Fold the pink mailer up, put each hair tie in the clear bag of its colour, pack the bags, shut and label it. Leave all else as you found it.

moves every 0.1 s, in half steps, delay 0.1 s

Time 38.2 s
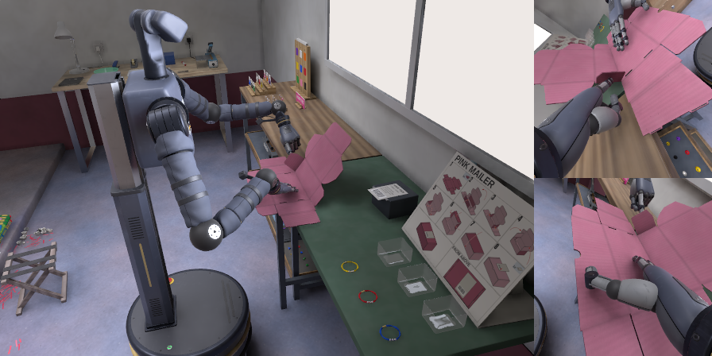C528 R497713582495599512545491589092t593542585i527644597m504656599r481648594l460624584e448675488 L515701666522597501476504597000t525416587i526355595m505460564r491462558l479462554e424657698

Rm493486514r500505493 L496502442507498480500i505496493
Rr501502497 L511508444507498484500i503496493
Rr501497504 L523512449509498492500i500496493
Rr501494508 L532518460511498498500i497495493
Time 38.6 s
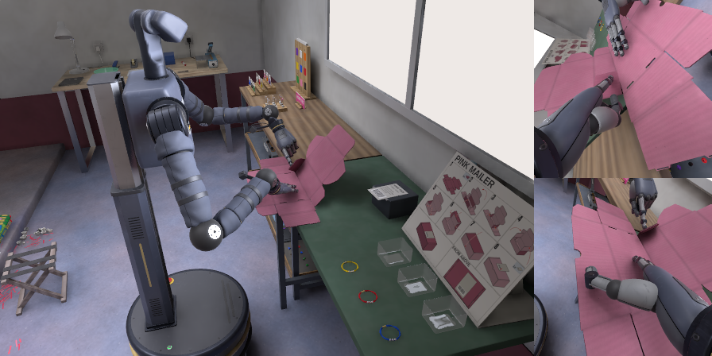C528 R497713582495599512546492589092t593542585i527644597m505656598r482650591l460624584e448675488 L517702653533594508475500597000t525416587i530352591m505460564r491462558l479462554e422660696

R503516493r501494507 L532518472508498502500i494495493
R503502493m492485514 L511496491503498510500i493496493
R504482495m492485514r501495506 L485470509499498517500i493499498
R505462501488498507500m493485514r501495506 L461474528492498519500i496506509
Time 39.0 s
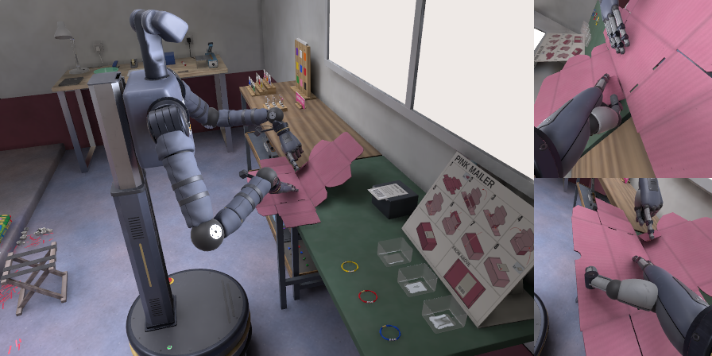C528 R497709582493599509546495589089t593542585i527644597m499649606r483644598l460624584e449674488 L516699652525596510473497596000t525416587i522348584m505460564r491462558l479462554e427660694

R508448509490490503500m499490510r500499502 L446494539489498513500i501511515
R513434522495482499500m507500501r500502499 L439510542488498512500i504509513
R518426534494474494500m507509492r500503497 L435512539487496513500i505504505
R520424537494470494500m505510490r500501498e571482548 L430512531486492511500i503500500
